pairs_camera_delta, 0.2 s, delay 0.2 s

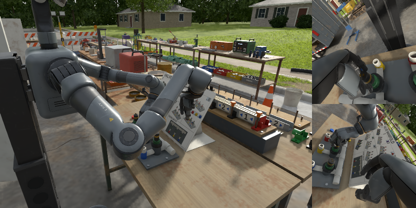R 136 47 886, 0 92 39, -12 -39 91, 37, tips 16 20 123, 26 74 124, 6 74 125, -13 40 66. L -59 105 1104, 0 92 40, 48 -35 81, 36, tips 18 -21 123, 26 -74 125, 6 -73 124, -13 -42 60. Base. Camera 665, 0 -92 -39

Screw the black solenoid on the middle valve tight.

R: position x=-1 y=-1 z=+0 rotation rx=+0.0 ry=+0.0 rz=-0.1 grip=+1 thumb thumb_x=-1 thumb_y=+0 thumb_z=+0 index index_x=+0 index_y=+0 index_z=+1 middle middle_x=+0 middle_y=+0 middle_z=+0 ring ring_x=+0 ring_y=+0 ring_z=+0 | L: position x=-4 y=+0 z=-2 rotation rx=-0.1 ry=-45.2 rz=-19.9 grip=+3 thumb thumb_x=-1 thumb_y=+2 thumb_z=+0 index index_x=+0 index_y=+0 index_z=+0 middle middle_x=+0 middle_y=-2 middle_z=+0 ring ring_x=+0 ring_y=+1 ring_z=+6 | base forward=+0 left=+0 turn_left=+0.0
